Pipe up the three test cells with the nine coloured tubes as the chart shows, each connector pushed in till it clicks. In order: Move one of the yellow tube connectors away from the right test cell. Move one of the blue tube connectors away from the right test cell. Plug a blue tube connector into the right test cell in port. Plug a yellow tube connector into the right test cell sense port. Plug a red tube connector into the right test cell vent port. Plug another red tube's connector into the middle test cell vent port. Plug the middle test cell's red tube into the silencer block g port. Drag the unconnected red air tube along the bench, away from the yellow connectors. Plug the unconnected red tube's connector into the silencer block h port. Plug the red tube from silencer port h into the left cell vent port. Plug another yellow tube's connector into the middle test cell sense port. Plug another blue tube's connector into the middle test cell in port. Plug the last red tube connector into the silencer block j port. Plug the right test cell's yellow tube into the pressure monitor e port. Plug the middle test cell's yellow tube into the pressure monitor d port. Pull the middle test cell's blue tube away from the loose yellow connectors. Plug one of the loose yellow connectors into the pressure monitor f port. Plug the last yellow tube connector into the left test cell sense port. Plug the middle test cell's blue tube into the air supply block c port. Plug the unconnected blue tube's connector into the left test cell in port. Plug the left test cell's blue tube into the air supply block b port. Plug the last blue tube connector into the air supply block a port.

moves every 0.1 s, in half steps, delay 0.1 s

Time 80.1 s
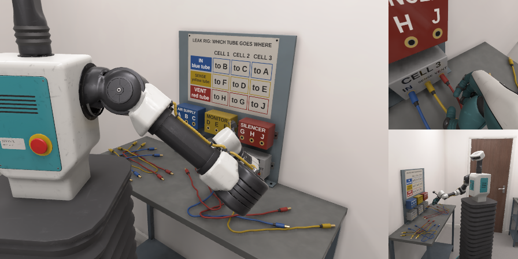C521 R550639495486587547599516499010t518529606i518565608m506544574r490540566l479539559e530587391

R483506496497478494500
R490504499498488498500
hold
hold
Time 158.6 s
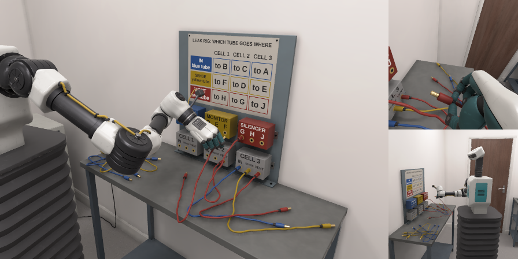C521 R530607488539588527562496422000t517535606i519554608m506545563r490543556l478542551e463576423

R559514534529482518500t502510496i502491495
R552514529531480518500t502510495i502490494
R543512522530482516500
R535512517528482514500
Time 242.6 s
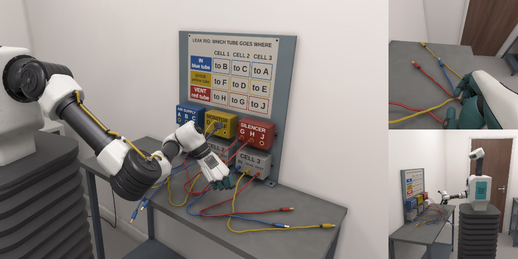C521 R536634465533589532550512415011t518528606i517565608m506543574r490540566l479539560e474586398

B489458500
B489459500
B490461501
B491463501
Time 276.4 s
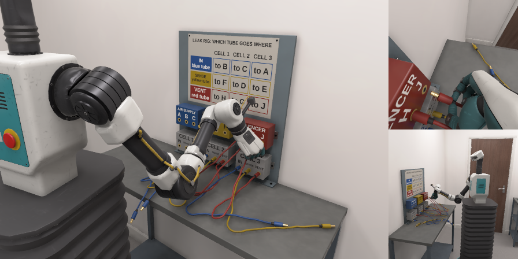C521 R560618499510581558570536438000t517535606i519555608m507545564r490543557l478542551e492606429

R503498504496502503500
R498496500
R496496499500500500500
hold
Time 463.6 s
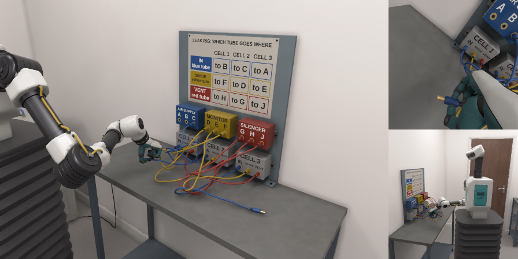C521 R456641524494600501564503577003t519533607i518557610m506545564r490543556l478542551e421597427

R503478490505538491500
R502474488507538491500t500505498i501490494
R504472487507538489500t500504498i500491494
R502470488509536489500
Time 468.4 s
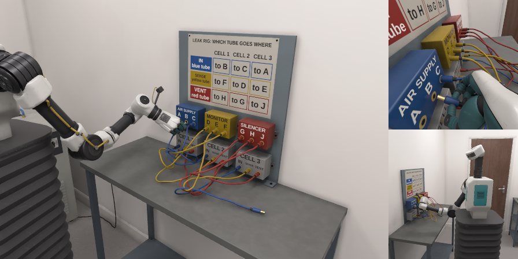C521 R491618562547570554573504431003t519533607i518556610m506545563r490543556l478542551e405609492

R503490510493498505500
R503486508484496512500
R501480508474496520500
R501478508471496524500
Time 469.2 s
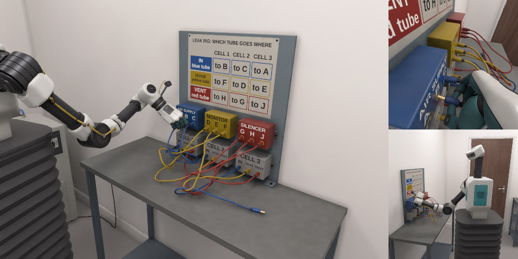C521 R491615562531588535572502431002t519533606i518556610m506545563r490543556l478542551e411599505

R500488502485498510500
hold
hold
hold
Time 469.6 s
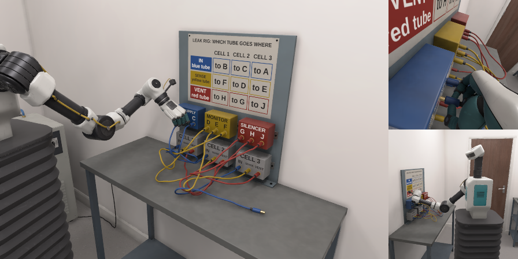C521 R491615562525593527573500431002t518533606i518556610m506545563r490543556l478542551e412597508

R501496508
R504494514
R504494516
R504492516
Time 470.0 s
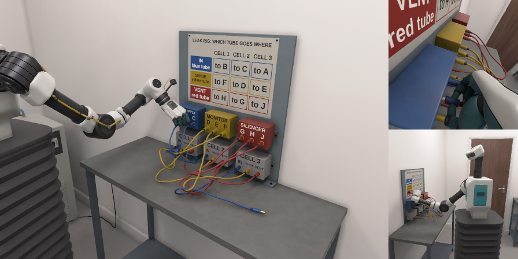C521 R492615563525593527573500431002t518534606i518556610m506545563r490543556l478542551e413595509

R504492518
R504492518
hold
R500494514
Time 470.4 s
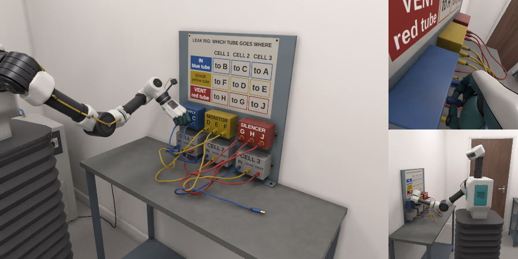C521 R492614564525593527572500431002t516534606i518557611m506545563r490543556l478542551e413594511

hold
R502494512
hold
hold
R504494514
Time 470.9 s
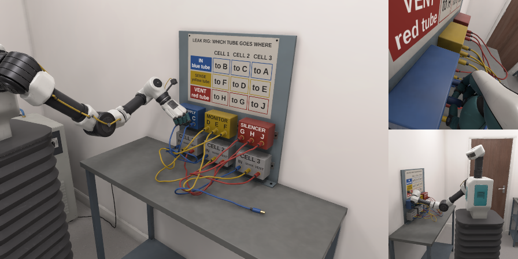C521 R492614565525593527572500431001t516535605i518557611m506545563r490543556l478542551e413594511

R506494515
R506494515t504508497i503485491
R504494516
hold
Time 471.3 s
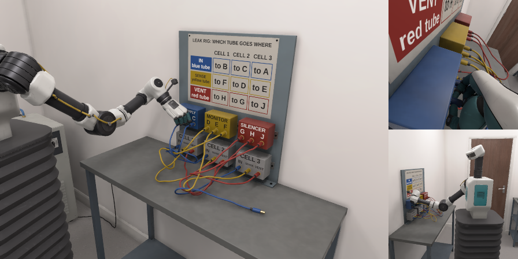C521 R493615565525593527572500431001t516535605i519557611m506545563r490543556l478542551e413593511

R504492512
hold
hold
R501494506t502504499i501492496
R500496500t501500500i500499500
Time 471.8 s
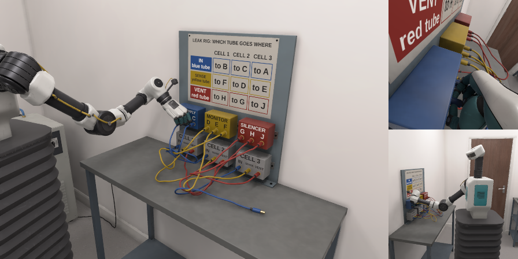C521 R493615565525593527573500431002t516534606i519557611m506545563r490543556l478542551e413593511

Rt500498501i500502500
Rt500496500i500504499
Rt500493499i499510498m500499503r500499502l500499501
R498498498t501492500i499510497m500499507r500498504l501498505
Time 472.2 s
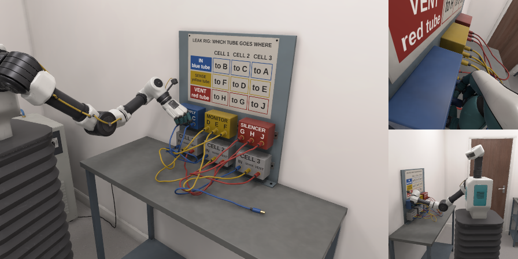C521 R493615566525593527573500432007t516530606i518561610m506545563r490542557l478542551e413594511

Rt501498501i499509497m500498507r500499503l500499503
Ri499507498m500499507r500499506l501498503
Rt501503500i499506499m500500503l501498503
R498484488500502502500m500500503r500499505
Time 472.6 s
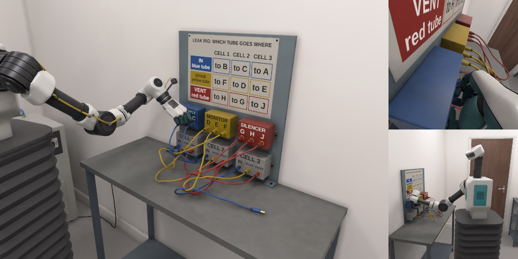C521 R493614566526593527573500432011t517528607i518565605m506543571r490541563l479539556e413594511

R497454478500504502500m500500504r500500502l500500502
R504436455502508500500i499504502m500500503r500500502l500500501
R514438427502514500500i500499502l500500501
R525456406502518500500i500496501l500500501
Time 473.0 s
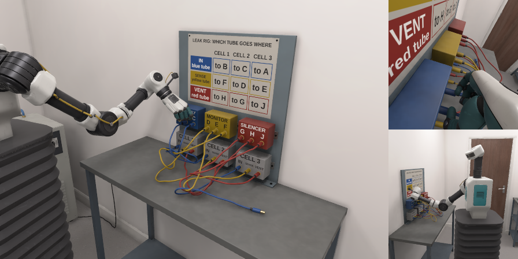C521 R495605558527593526569501427012t517529606i517570607m506543575r490540566l478538558e417594507

R536470396502520500500
R542488397502520500500i500497500
R549498400500522500500l501501501
R549508402500522502500
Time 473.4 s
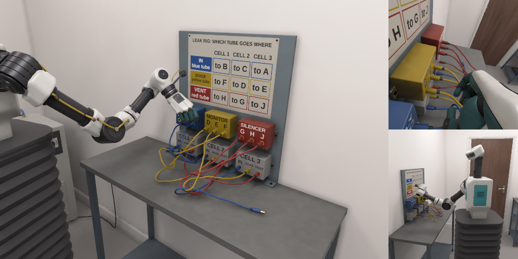C521 R504602537531592524558502418010t517529606i517566608m506543575r490540566l478539559e427595493

R551514402500520502500
R549518400500520502500
R547520401500520502500
R545520399500522502500
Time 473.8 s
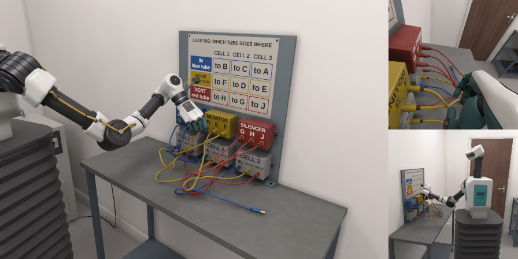C521 R515606516532593520545503411010t517529606i517566608m506543575r490540566l479539560e436592476

R540518397499524504500
R536516396499526506500
R532514395499526506500
R525514391497528506500
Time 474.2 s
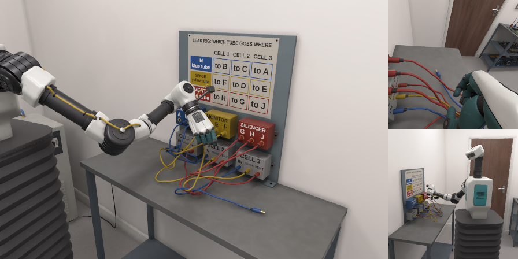C521 R523611495532594513529504404010t517529606i517566608m506543575r490540566l479539560e442586460

R519516390497530508500
R511526393497532510500
R504538400500534512500
R496558414503532510500
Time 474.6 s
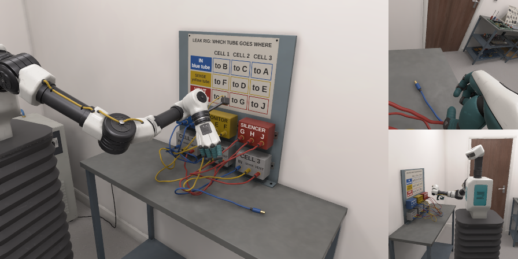C521 R526617473527596506506504400010t517529606i517566608m506543575r490540566l479539560e446578448

R490576429507528507500
R484590444511524505500
R480592458514518502500
R478584471514514500500
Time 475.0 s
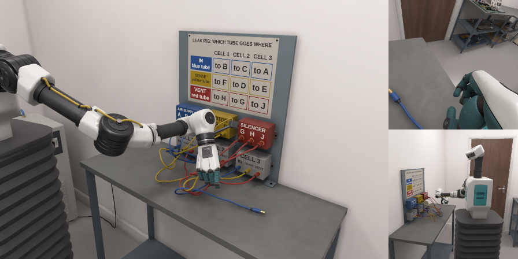C521 R524635461525597508489511401010t517529606i517566608m506543575r490540566l479539560e444578442

R481570476512512498500
R486548484508508499500
R491520491
hold
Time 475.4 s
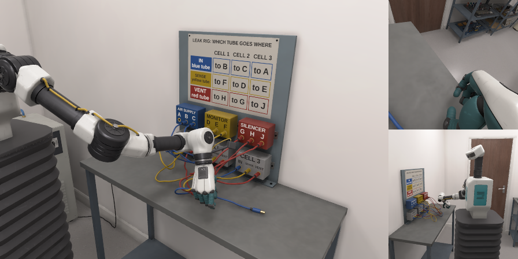C521 R522646457526596512483517403010t517529606i517566608m506543575r490540566l479539560e442580439

hold
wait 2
R498496500
B499499501
B497494504
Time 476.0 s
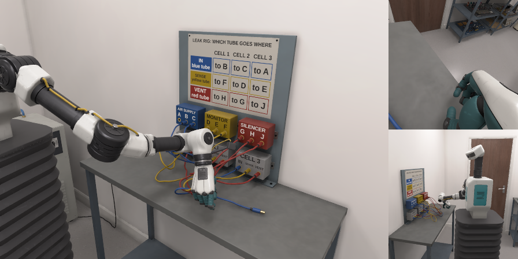C521 R522646458526596512483517403010t517529606i517566608m506543575r490540566l479539560e442580439

B495488508
B492482512
B490477515
B488472518
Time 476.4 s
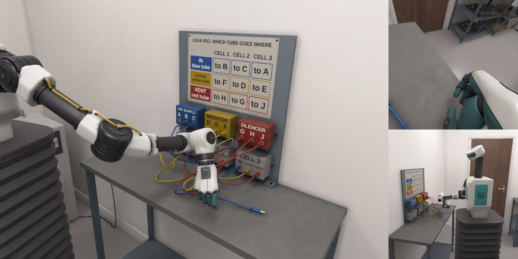C521 R526646458526596513486517402010t517529606i517566608m506543575r490540566l479539560e449580438

B486468521
B486467522
B486467522
R494494503 B486467522
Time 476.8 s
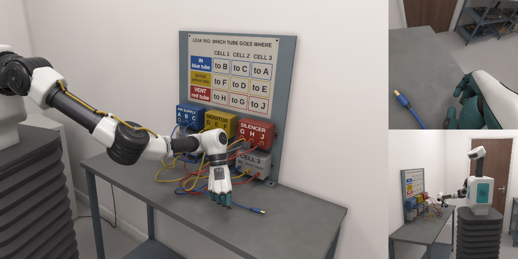C521 R538647459525596515492517402010t517529606i517566608m506543575r490540566l479539560e462580434

B486468521
B488471519
B490476516
B492482512
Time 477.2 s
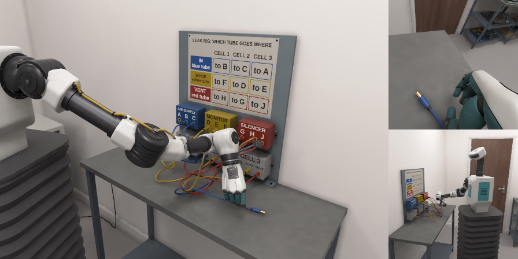C521 R549647462524596516498517401010t517529606i517566608m506543575r490540566l479539560e474580431

B494487509
B497493505
hold
hold
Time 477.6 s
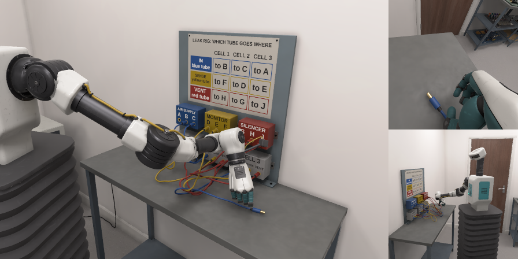C521 R552646463523596517501517401010t517529606i517566608m506543575r490540566l479539560e477580431

hold
hold
hold
R504512501500504498500
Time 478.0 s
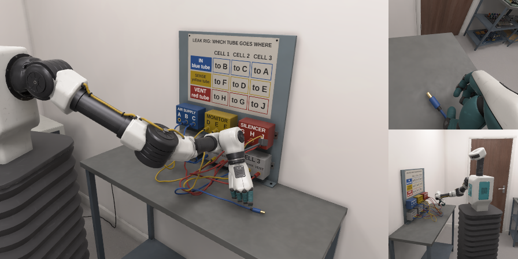C521 R552646463523596517500517401010t517529606i517566608m506543575r490540566l479539560e477580431

R509524507499508496500
R510534513501510496500
R510532513499510494500
R508532511499508494500
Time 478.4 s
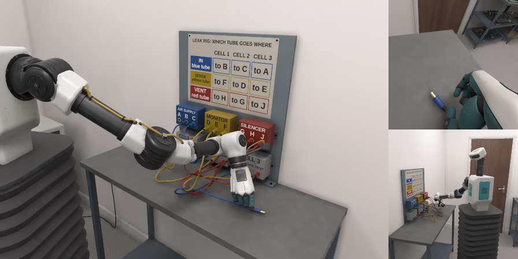C521 R555652464526595516495518402010t517529606i517566608m506543575r490540566l479539560e474587443

R501532510
R499530506500502498500
R497526505
R494514503
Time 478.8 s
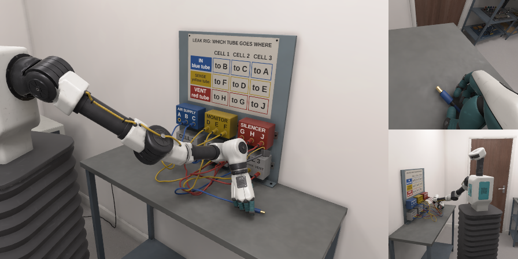C521 R556659466528595515493517402010t517529606i517566608m506543575r490540566l479539560e471588455

R492504501
hold
hold
Rt500504500i500497501
hold
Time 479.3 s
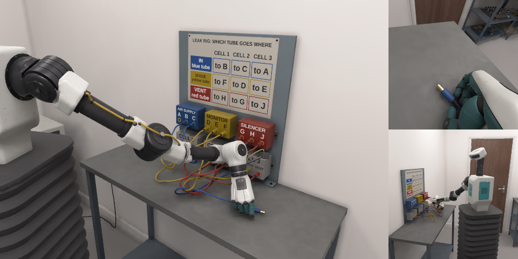C521 R556660466529595514493517402010t517529606i518564607m506543575r490540566l479539560e471588456

Ri500496501
Rt500503500i500496501
Ri500496501
Rt500498500i500496501
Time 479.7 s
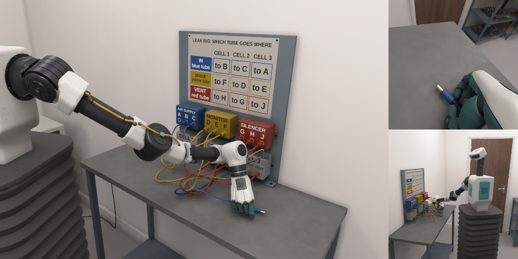C521 R556660466529595514493516402003t517533606i518561607m506543575r490540566l479539560e471588456

Rt500498500i500500501
Rt501502498i501498498m500500498r500500499l500500499
Rt501507497i501495497m500500497r500500497l500500497
Rt501510496i501492496m500500497
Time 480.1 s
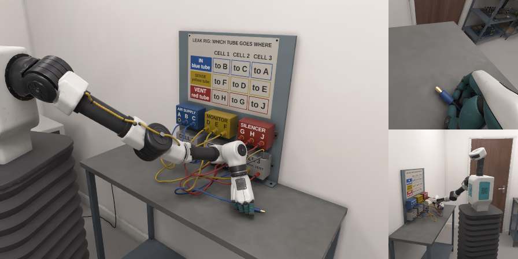C521 R556660466529595514493516402002t518533606i519559607m507543574r490540566l479539559e471589456

Rm500500497r500500497l501500497
Rm500500497r500500497l501501498
Rm500500497l501501498
Ri501492497m500500497r500500497l500500498
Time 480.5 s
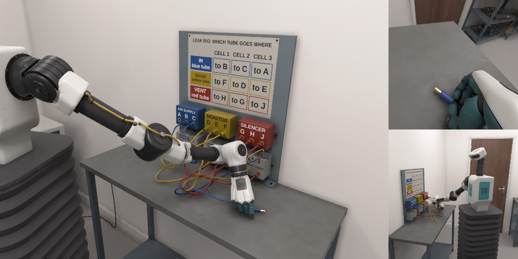C521 R556660466529595514493517402001t518535606i518558607m507543570r490540562l479540556e471588456

Rt501508496m500500497l500500498
Rm500500497r500501497l500500498
R494500501
R494494501i502491496m500500497r500501498l500501498
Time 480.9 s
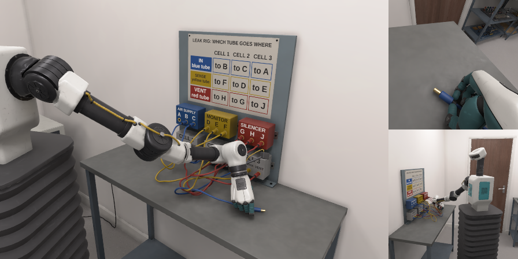C521 R556660466529595514493517402001t518535606i518558607m507543566r490541559l479540553e471589455

R496488499
R495482497
R495482497t501506497i501494497m500501499r500501499l500501499
R495488497t500504498i500496498
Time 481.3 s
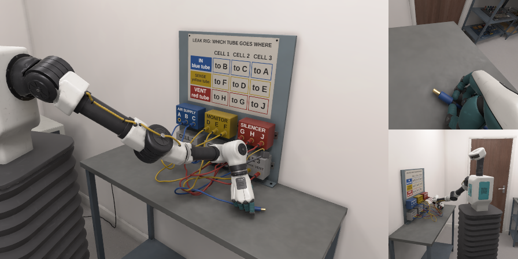C521 R556659466528595514493517402001t518535606i519558608m507543564r490541557l478541552e472589452

Rr500501499
Rm500501500
hold
hold
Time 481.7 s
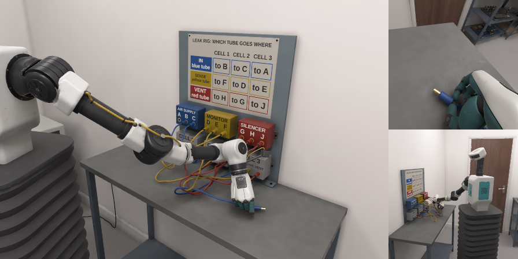C521 R556658466528595515493517402002t517535606i518558608m507545563r490542556l478542551e472589451

hold
R492494499
hold
R494494499
hold
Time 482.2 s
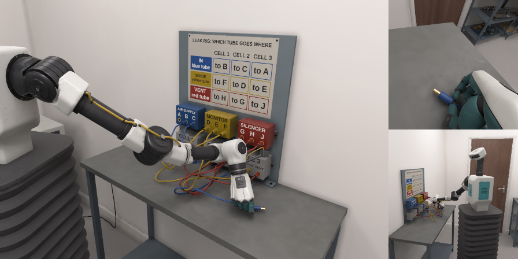C521 R556658466528595515493517402002t517535606i518558608m507545563r490542556l478542551e472589450

hold
R496506501
R496514503
R494512503
hold
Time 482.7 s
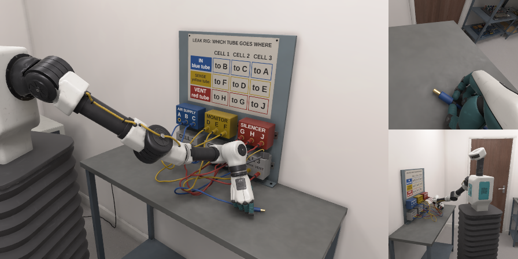C521 R556660466529595514493517402002t517534606i518558607m507545563r490542556l478542551e471589454

Rt501505498i501496498
Rt501506497i501495498
Rt501507496i501494497r500501500
Rt500504498i500497498
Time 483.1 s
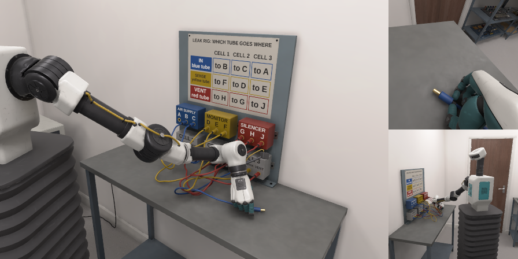C521 R556660466529595514493517402002t517534606i519557607m507545563r490542556l478542551e471589454

Rt499500500i500501500r500499500
Rt500498500i500502500r500499500
Rt500495500i499505500
hold
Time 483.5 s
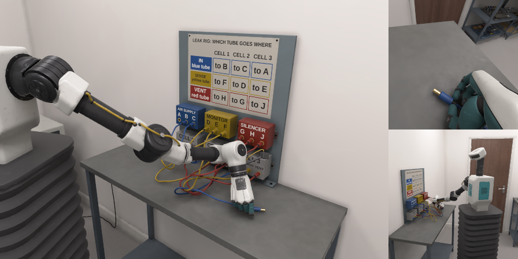C521 R556660467529595514493517402004t517532606i519558606m507545563r490542556l478542551e471589454

hold
R492500499t501500500
Rt500501500i499503502
hold
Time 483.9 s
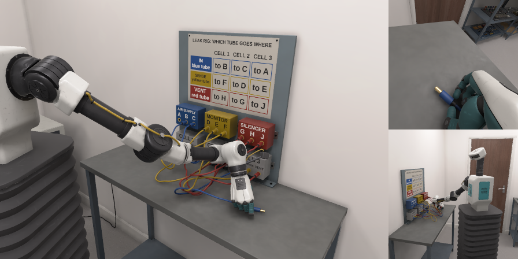C521 R556660467529595514493517402007t517531606i518561606m507545563r490542556l478542551e471589454

Ri500503502
hold
Ri499504502
Ri499504502
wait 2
R492500497502502500500
R490502497
R488506498
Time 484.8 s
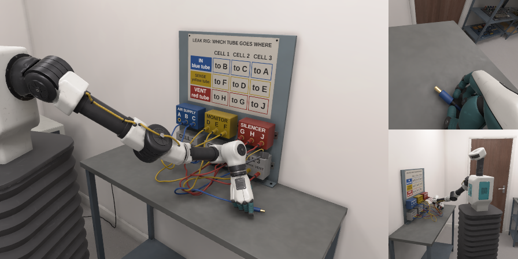C521 R556660467529595514492517402008t517531606i518562607m507545563r490542556l478542551e471589453

hold
hold
R492506499502500502500i499504502
hold
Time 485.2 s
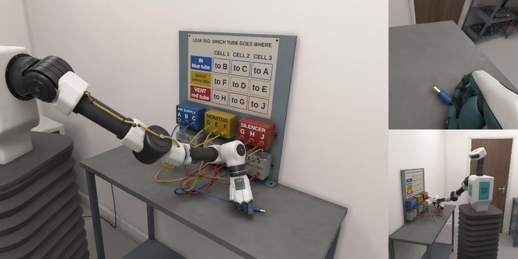C521 R555660467529595514492517402008t517531606i518562607m507545563r490542556l478542551e471589453

hold
Rt501505500i500497501m500499511r500498510l501497509
Rt500505500
Ri500496501
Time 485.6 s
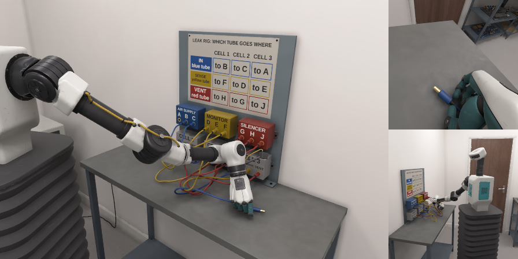C521 R555660466529595514492517402003t518534606i518560607m507544571r490540564l479539558e471589453

Rt500502500i500496501l500500502
Rt500498500i499500500
R493506505t500501498i500498498m500500499r500501499l500500499
Rt501505497i501495497m500500497r500500497l501500497
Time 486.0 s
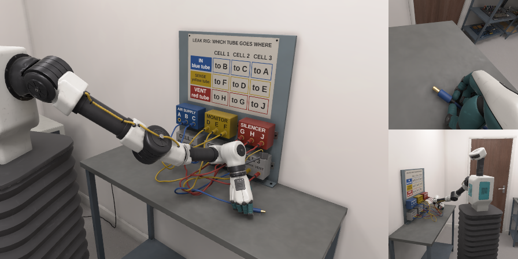C521 R555660466529595514492517402002t517534606i518558607m507544574r490540566l479539560e471589453

Rt501509496i501492497
Ri501493498m500500497r500500497
Ri501493498m500500497r500500497l501500497
Rt501507497m500500497
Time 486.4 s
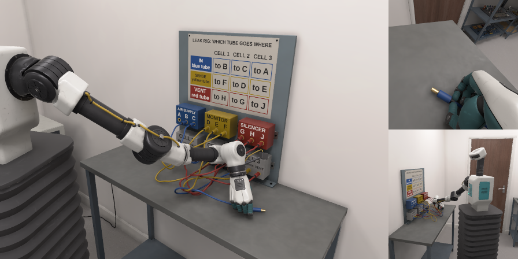C521 R555660466529595514492517402000t518537605i519556606m507544570r491540562l479539556e471589453

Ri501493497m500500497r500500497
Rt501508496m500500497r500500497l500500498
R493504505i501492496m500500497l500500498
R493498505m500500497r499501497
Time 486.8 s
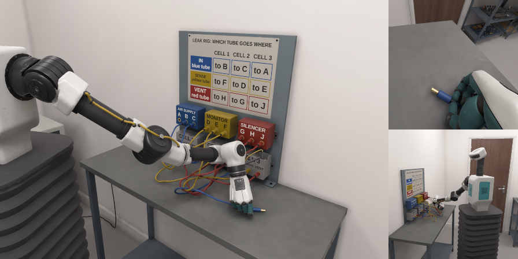C521 R555660466529595514492517402000t518537605i519556607m507544566r491540559l479539553e471589453

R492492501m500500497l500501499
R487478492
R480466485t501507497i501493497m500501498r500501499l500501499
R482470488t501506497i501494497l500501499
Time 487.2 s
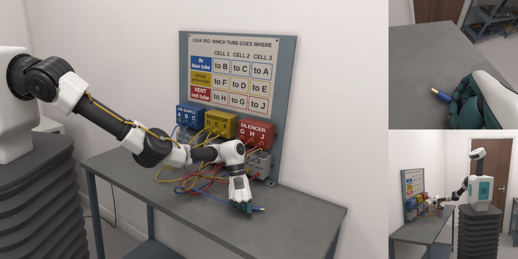C521 R553657465529595515492518402000t518537605i519556607m507544563r490541557l479540552e472589444

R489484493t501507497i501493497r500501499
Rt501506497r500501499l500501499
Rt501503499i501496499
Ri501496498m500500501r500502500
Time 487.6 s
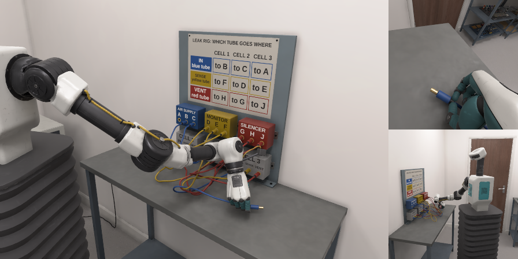C521 R552656465529595515492518402000t518537606i519555608m507545562r490542556l478541551e472588441

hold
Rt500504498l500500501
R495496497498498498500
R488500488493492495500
